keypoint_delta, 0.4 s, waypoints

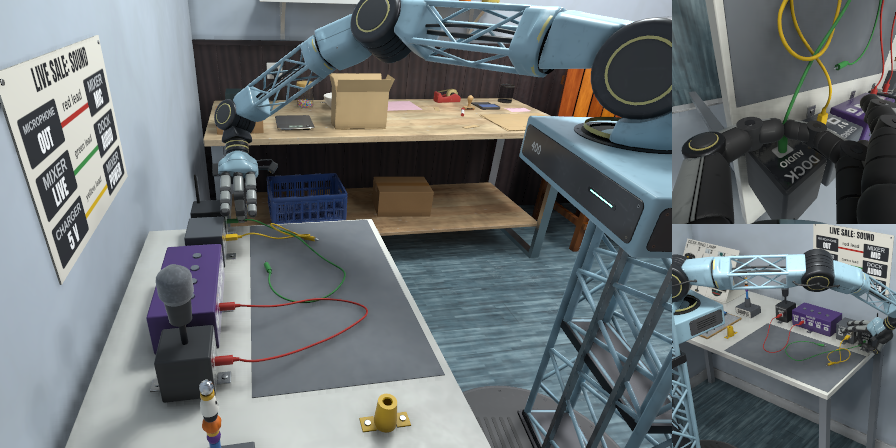R -223 533 992, 13 75 -65, 13 -66 -74, 0, tips 0 -12 159, 30 96 176, 0 8 162, -30 106 172. Base. Camera 572, 1 48 88, 100 -3 0

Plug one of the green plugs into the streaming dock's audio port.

R503497502496500500496500500t500510492i500510494m500482485r500506496 B501500502
